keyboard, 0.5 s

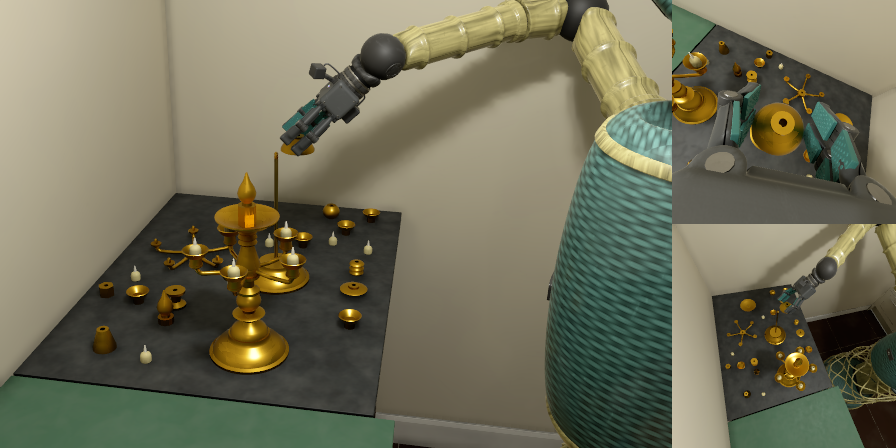R -65 448 1391, -71 70 -1, -1 1 100, 65. Camera 772, 1 42 91, 100 -3 0

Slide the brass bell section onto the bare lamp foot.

> a39 f6 w4 x10
